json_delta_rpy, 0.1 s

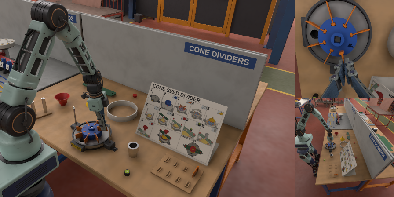R 437 -12 940, 6 -14 -99, 93 37 0, 2. Base. Camera -275 -724 1714, 72 46 -52, 56 -83 5

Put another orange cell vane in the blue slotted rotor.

{"arm": {"position": {"x": 0.2, "y": -1.6, "z": -2.4}, "rotation": {"roll": 1.4, "pitch": 0.7, "yaw": 0.0}, "grip": 0.00}}
